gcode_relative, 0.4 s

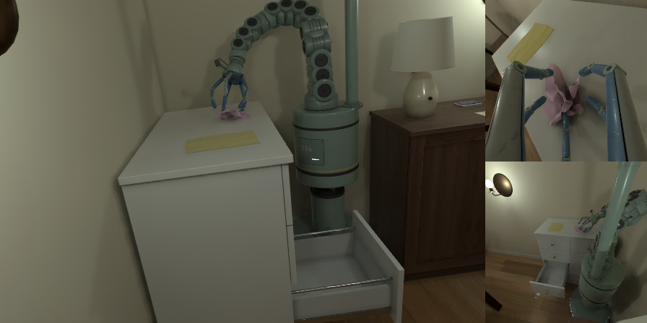R 425 -180 649, 65 28 -71, -61 -36 -70, 90, tips 0 -51 191, 48 -16 191, 30 41 191, -30 41 191, -48 -16 191. Camera 1360 754 910, -68 -65 -35, -65 75 -12

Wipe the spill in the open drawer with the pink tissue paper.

G91 G1 X-1.9 Y-1.0 Z8.0 A0.0 B0.0 C0.0 S93.8
M100 (ring) -1.0 0.4 0.1
